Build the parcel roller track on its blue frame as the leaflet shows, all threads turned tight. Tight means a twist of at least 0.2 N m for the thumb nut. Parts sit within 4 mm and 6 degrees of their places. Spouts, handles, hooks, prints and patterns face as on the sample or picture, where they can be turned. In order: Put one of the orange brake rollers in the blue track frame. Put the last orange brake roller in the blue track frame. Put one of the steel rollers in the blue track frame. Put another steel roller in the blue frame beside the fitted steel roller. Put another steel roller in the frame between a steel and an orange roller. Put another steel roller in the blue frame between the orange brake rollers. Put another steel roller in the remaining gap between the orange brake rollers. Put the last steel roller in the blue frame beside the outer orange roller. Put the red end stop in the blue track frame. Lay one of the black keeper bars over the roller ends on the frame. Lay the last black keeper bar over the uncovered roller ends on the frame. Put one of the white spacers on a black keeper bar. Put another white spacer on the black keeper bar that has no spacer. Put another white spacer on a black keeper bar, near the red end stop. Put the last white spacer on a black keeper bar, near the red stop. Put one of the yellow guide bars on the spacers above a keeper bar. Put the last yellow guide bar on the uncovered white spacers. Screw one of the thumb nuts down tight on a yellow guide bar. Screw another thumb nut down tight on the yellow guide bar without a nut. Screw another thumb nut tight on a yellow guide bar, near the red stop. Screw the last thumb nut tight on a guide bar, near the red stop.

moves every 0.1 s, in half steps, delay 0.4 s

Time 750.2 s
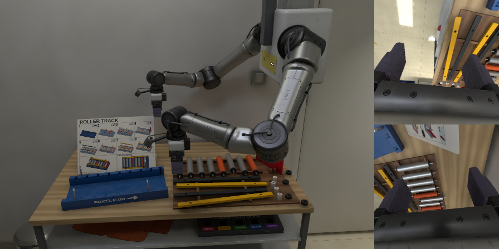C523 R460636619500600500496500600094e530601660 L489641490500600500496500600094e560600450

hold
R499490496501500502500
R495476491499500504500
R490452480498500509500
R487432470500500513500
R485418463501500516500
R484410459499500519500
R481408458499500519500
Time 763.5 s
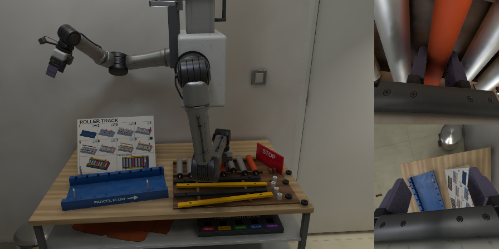C523 R352573583450587498496500600094e410576644 L540701584500600500600500505031e515654506

L442464482
L419478472500498500500
L407484467e443500463
L402484466500496500500e439498462
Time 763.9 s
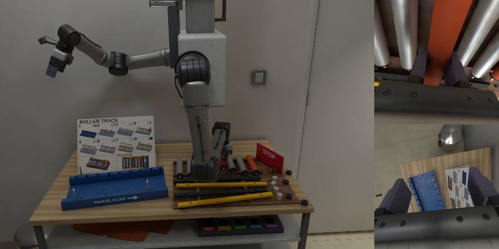C523 R352573583450587498496500600094e410576644 L539690584500600500600500504031e515654506

L400484467e440494461
L402484466500498500500e443490463
L402484466500496500500e443488463
L400484467
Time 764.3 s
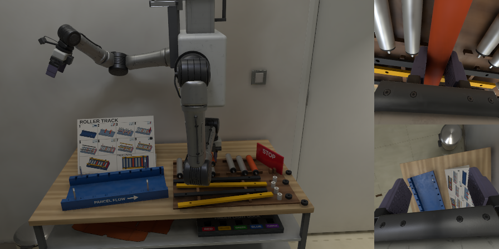C523 R352573583450587498496500600094e410576644 L523684578500600500600500505031e506655500

L400484467498498501500
L402484466500496500500
L402484467
L402484465500498500500
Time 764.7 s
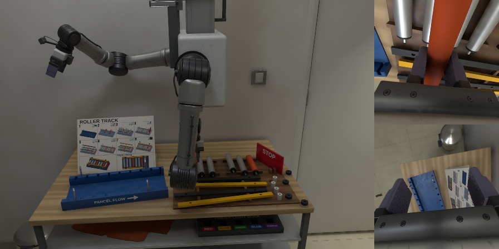C523 R352573583450587498496500600094e410576644 L502681571500600500600500508031e493653492

L400484467499496502500
L400486467
L402488466500498500500
L402492465500496500500
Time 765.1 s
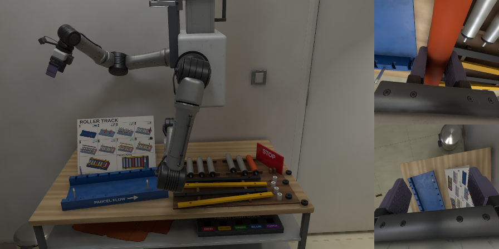C523 R352573583450587498496500600094e410576644 L480678564500600500599500510031e482649484

L402496467
L410498471
L417500473500498500500
L414506469500496500500
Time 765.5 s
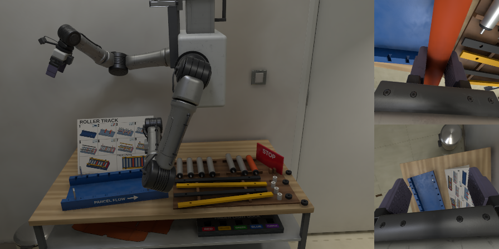C523 R352573583450587498496500600094e410576644 L459675556500600500599500512031e472643477

L409512469
L404514466501498502500
L405514468501496502500
L414512471
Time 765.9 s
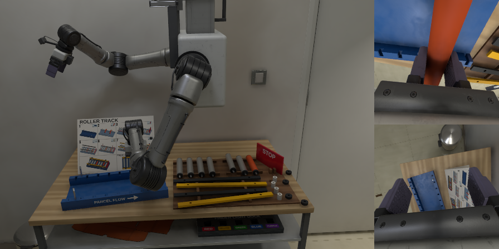C523 R352573583450587498496500600094e410576644 L439674550500600499599500514031e464638473

L428510476
L453506483500498500500
L477502492
L491500498
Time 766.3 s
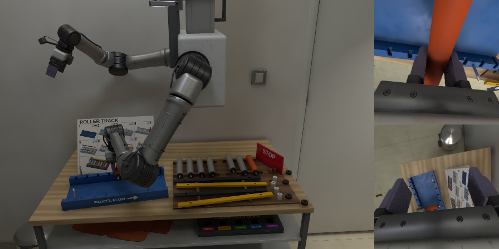C523 R352573583450587498496500600094e410576644 L418677543500600499599500517031e457633471

hold
hold
L500500500
hold
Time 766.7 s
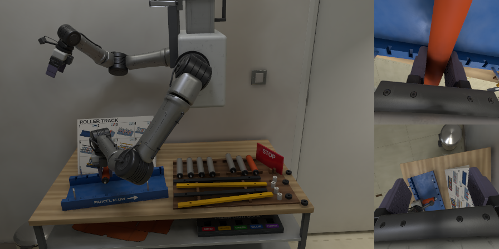C523 R352573583450587498496500600094e410576644 L407679539500600499598500518031e453631472

hold
L499514504
L498532509
L498546513
L498552513502502501500
L498546507
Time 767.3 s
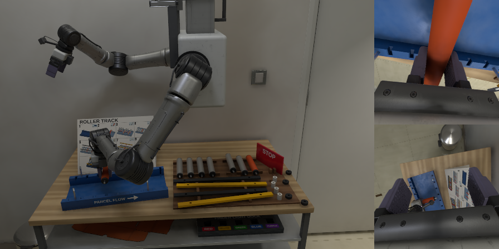C523 R352573583450587498496500600094e410576644 L407679539500600499598500518031e453631472

L501534502
L500528500
L500528500
L500526500
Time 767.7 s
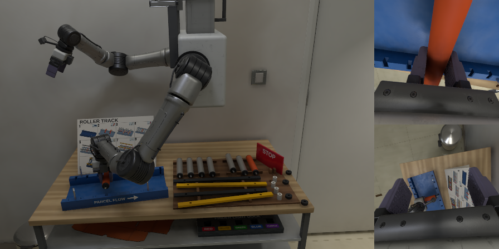C523 R352573583450587498496500600094e410576644 L406689541500600500598500517031e454633476

L500522500
L500514500
hold
hold
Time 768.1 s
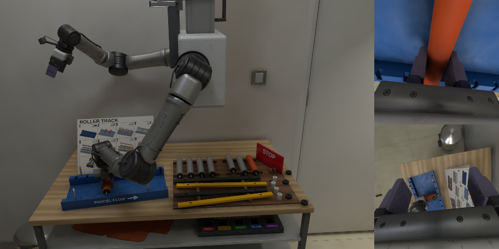C523 R352573583450587498496500600094e410576644 L406696541500600500599500517031e455635477

hold
L502500499500500500510
hold
hold
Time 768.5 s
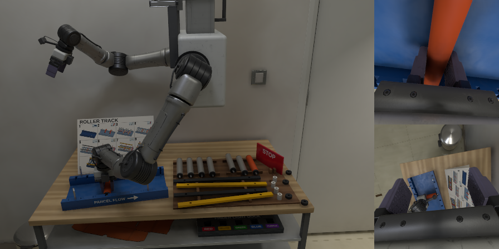C523 R352573583450587498496500600094e410576644 L406699541500600500598500517031e456635479

L500500500
hold
hold
L500490500
L500472500
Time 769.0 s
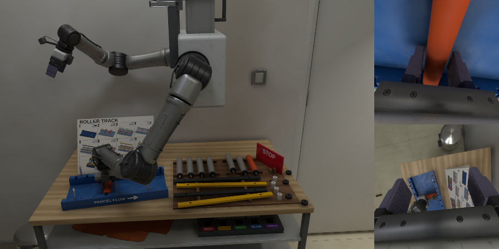C523 R352573583450587498496500600094e410576644 L406699541500600500598500517041e456635478

L502454499
L507440502
L527448507
L553468511
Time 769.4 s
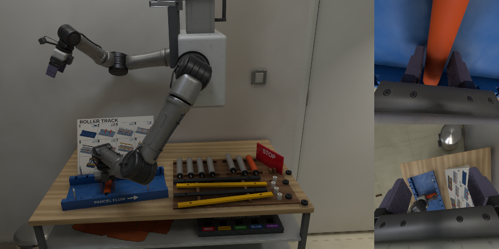C523 R352573583450587498496500600094e410576644 L406698541500600500598500517041e456635478

L580490518499502498500
L598500521
L607504522500502500500
L607504522500502500500
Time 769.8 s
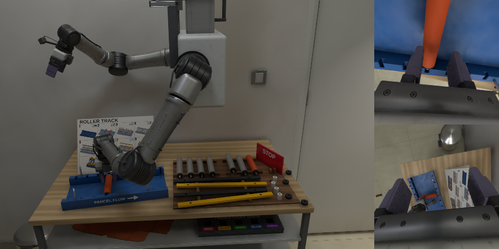C523 R352573583450587498496500600094e410576644 L410686542499600500598501517041e455634475

L607504522500504500500e541518496
L605504523
L605504523499502498503
L607504522499502498500
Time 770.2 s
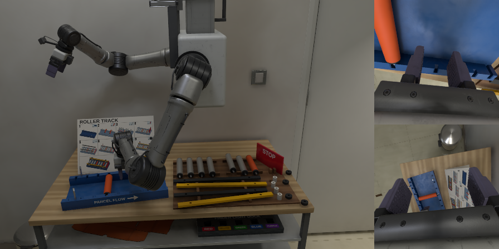C523 R352573583450587498496500600094e410576644 L431686547499600500599501516041e464638472

L607502524
L607502522500502500500
L607504522500504500500
L607504522
